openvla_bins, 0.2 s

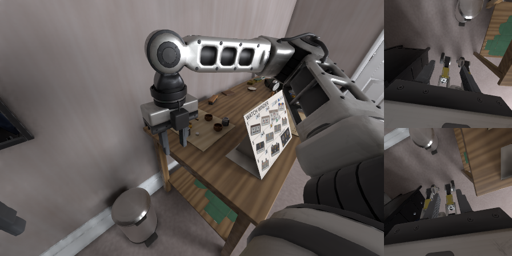R -44 44 347, 0 81 59, 81 -35 48, 39. L -311 169 201, 0 81 59, 80 -35 48, 61. Base. Head -36 36. Camera 1321, 0 -81 -59

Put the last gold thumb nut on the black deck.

128 128 128 128 128 128 90 128 128 128 128 128 128 142 143 127 116 128 128
